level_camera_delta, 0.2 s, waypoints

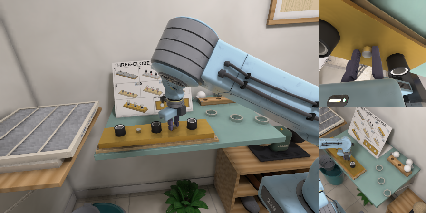R 45 377 603, 0 100 0, 72 0 69, 26. Camera 432, -3 43 90, 100 6 0

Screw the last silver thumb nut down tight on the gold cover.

R496500502501441501500
